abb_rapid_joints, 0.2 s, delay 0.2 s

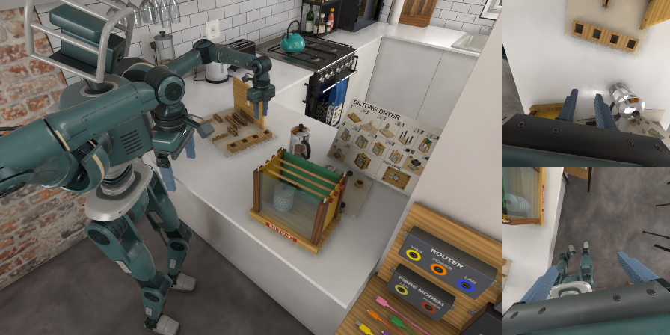R joints 150 46 -118 109 -48 96 -125, 357 -207 439, 0 0 -100, 0 -100 0, 110. L joints 109 72 -105 101 -83 92 -14, 433 389 253, 0 0 -100, 68 74 0, 31. Torso joints 488. Base. Camera 636 -695 899, -17 74 -65, 98 22 0
T_ROB_R: MoveAbsJ [149.6,46.3,-118.3,109.1,-48.1,95.5,-125.4], vmax, fine, tool0;
T_ROB_R: g_MoveTo 110.0;
T_ROB_L: MoveAbsJ [109.2,71.9,-104.8,101.4,-83.4,92.0,-13.7], vmax, fine, tool0;
T_ROB_L: g_MoveTo 31.1;
Set_torso [488.2];
Set_base [0.0,0.0,0.0];

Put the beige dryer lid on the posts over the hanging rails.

T_ROB_R: MoveAbsJ [149.6,46.3,-118.3,109.1,-48.1,95.6,-125.4], vmax, fine, tool0;
T_ROB_L: MoveAbsJ [109.2,81.1,-103.7,99.1,-86.3,94.7,11.2], vmax, fine, tool0;
Set_base [0.0,0.1,0.0];
